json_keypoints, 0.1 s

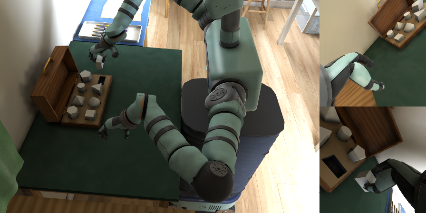R 594 -185 888, 0 -21 -98, 100 4 0, 21, tips 13 21 104, 18 54 105, 3 54 105. L 435 280 963, 0 0 -100, -100 1 0, 55, tips 12 -6 105, 18 -73 106, 3 -73 105. Base. Camera 299 790 1728, -1 -65 -76, -100 -5 5
{"right": {"points": [593.8, -159.8, 1005.2, 573.8, -185.6, 887.9, 614.9, -183.9, 887.7], "thumb": [12.9, 20.6, 104.5], "index": [18.1, 54.2, 105.0], "middle": [3.2, 54.3, 105.3]}, "left": {"points": [434.7, 280.5, 1082.6, 397.3, 281.0, 962.6, 472.1, 279.9, 962.6], "thumb": [12.3, -5.6, 104.6], "index": [17.6, -72.8, 105.5], "middle": [3.0, -73.1, 105.1]}, "base": [0.0, 0.0, 0.000]}

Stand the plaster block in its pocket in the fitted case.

{"right": {"points": [582.4, -124.2, 1005.8, 569.4, -149.8, 888.6, 595.8, -149.0, 888.4], "thumb": [13.6, 34.6, 101.0], "index": [17.3, 45.9, 102.3], "middle": [3.5, 48.7, 103.3]}, "left": {"points": [434.5, 280.5, 1082.6, 396.9, 281.1, 962.6, 472.3, 280.0, 962.6], "thumb": [12.4, -5.4, 104.5], "index": [17.6, -73.0, 105.5], "middle": [3.0, -72.9, 105.1]}, "base": [-0.1, 0.0, 0.000]}
